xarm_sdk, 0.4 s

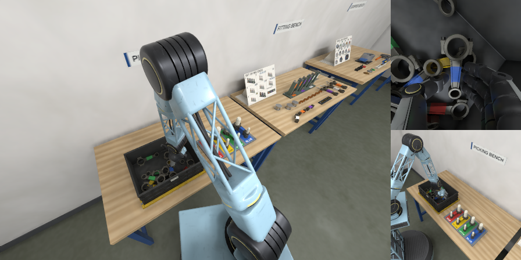R 552 238 819, 26 7 -96, 83 -53 19, 32, tips 0 -28 176, 30 27 178, 0 27 179, -30 27 178. Base. Camera 19 192 1669, 67 -10 -73, -15 -99 0
arm.set_servo_cartesian([551.8, 237.8, 819.2, 169.1, -11.2, 59.4])
arm.set_gripper_position(177)
arm.move_thumb(0.0, -28.0, 175.6)
arm.move_index(30.3, 27.1, 177.8)
arm.move_middle(0.0, 27.0, 178.5)
arm.move_ring(-30.3, 26.9, 178.4)
base.move(0.0, 0.0, 0.0)

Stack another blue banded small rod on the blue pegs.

arm.set_servo_cartesian([552.5, 238.3, 817.4, 169.0, -11.3, 59.4])
arm.set_gripper_position(179)
arm.move_thumb(0.0, -28.2, 175.9)
arm.move_index(30.3, 27.8, 177.9)
arm.move_middle(0.0, 26.8, 178.6)
arm.move_ring(-30.3, 27.1, 178.1)
base.move(0.1, 0.0, 0.0)
